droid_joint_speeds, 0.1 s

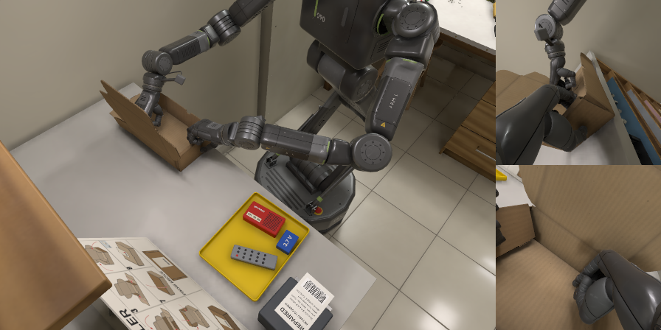R joints 46 20 -33 65 52 -55 -7, 634 -143 845, 4 21 -98, 90 42 13, 0, tips 21 44 80, 16 56 127, 6 44 75, -10 40 66, -22 39 60. L joints 49 28 -61 87 69 -35 -38, 543 1 868, 38 -23 -89, -24 91 -34, 23, tips 14 -32 122, 23 -71 125, 6 -70 126, -10 -42 60, -22 -40 55. Torso joints 319. Base. Camera 786 615 1664, -33 -48 -81, -83 56 1

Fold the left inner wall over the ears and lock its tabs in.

[0.00, 0.00, 0.00, 0.00, 0.00, 0.00, 0.00, 1.00, 0.000, 0.000, 0.000, 0.003, -0.018, -0.003, 0.000, 0.000, 0.000, 0.000, 0.000, 0.000, 0.000, 0.000, 0.000, -0.16, 0.04, 0.12, -0.02, 0.40, 0.26, -0.34, 0.93, 0.010, -0.006, -0.002, -0.001, 0.013, 0.001, 0.003, 0.009, -0.005, 0.000, 0.000, 0.000, 0.000, 0.000, 0.000, 0.000, 0.000, 0.000, 0.00]
